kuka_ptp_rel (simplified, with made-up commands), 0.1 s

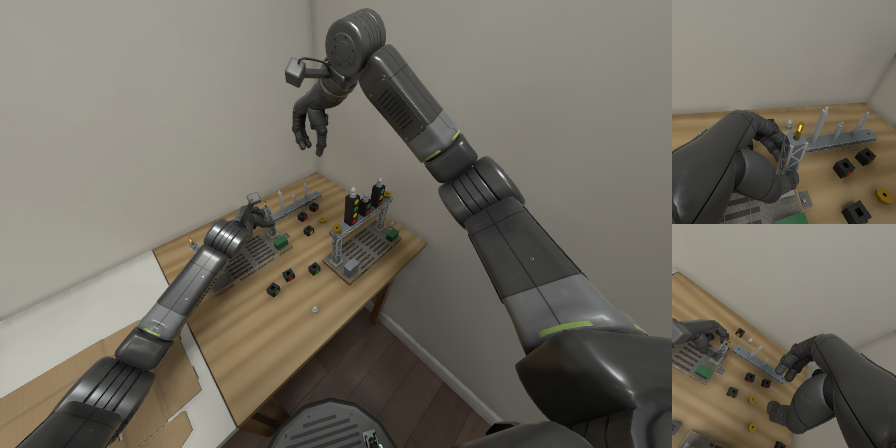R joints 89 20 -48 77 62 -92 15, 602 -89 343, -1 -1 -100, 87 49 -1, 33, tips 15 23 124, 23 71 126, 6 71 125, -10 40 66, -22 39 59. L joints 44 17 -42 85 8 -55 91, 657 55 87, 40 -59 -70, -86 -52 -5, 18, tips 15 -31 125, 23 -64 125, 6 -63 125, -10 -43 56, -22 -41 51. Torso joints 258. Base. Head -14 41. Camera 110 -20 590, 68 -18 -71, -24 -97 2

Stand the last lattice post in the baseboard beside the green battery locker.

R: GRIP(33.0)
L: PTP_REL {A1 -0.34, A2 0.99, A3 0.37, A4 1.69, A5 0.63, A6 -0.82, A7 -0.22}
L: GRIP(23.6)
L: SET_thumb({thumb_x -0.1, thumb_y 2.3, thumb_z -1.0})
L: SET_middle({middle_x 0.1, middle_y -2.6, middle_z -0.2})
